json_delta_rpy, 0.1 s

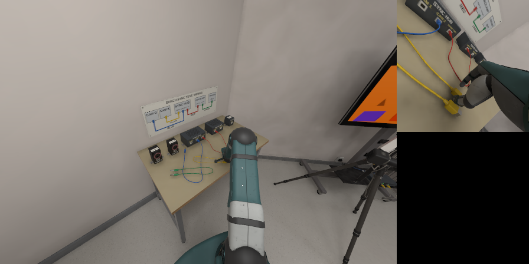R 639 -301 28, 18 -21 -96, 91 -33 24, 15, tips 15 26 124, 15 68 125, 6 44 74. Base. Head -20 37. Camera 22 143 821, 76 -27 -60, -34 -94 0

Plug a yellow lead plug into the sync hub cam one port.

{"arm": {"position": {"x": -0.2, "y": -0.1, "z": -1.5}}}
